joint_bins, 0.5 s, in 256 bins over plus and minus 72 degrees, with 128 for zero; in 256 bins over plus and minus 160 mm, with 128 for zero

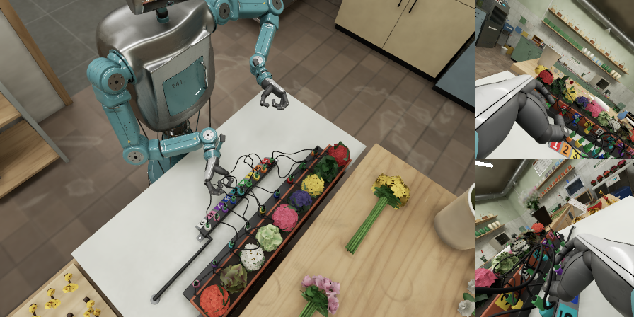R joints 19 12 -52 101 -62 -93 164, 508 -167 935, 97 0 -23, 0 -100 0, 7, tips 18 31 107, 18 63 108, 7 44 75. L joints 28 74 -64 137 135 39 5, 427 172 1029, 45 -87 -20, -89 -46 0, 16, tips 18 -25 106, 17 -69 107, 6 -44 74. Torso joints 337. Base. Camera 790 -507 1945, -30 40 -87, 74 67 5

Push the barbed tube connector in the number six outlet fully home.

109 128 131 155 113 124 112 20 128 128 128 128 128 128 128 128 128 128 128 128 128 128 128 128 43 128 128 128 128 128 128 128 128 128 128 128 128 128
